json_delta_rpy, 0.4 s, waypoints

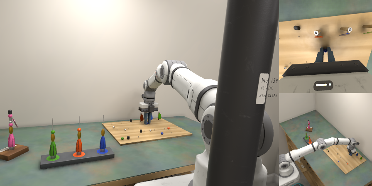R 806 -129 23, 4 0 -100, 9 -100 0, 12. Base. Camera -245 342 376, 92 -36 -15, -35 -93 6

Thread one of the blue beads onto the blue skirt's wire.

{"arm": {"position": {"x": -37.6, "y": 38.6, "z": 48.3}, "rotation": {"roll": 0.0, "pitch": -0.1, "yaw": 0.0}, "grip": 0.00}, "base": {"forward": 0.2, "left": 0.0, "turn_left": 0.0}}
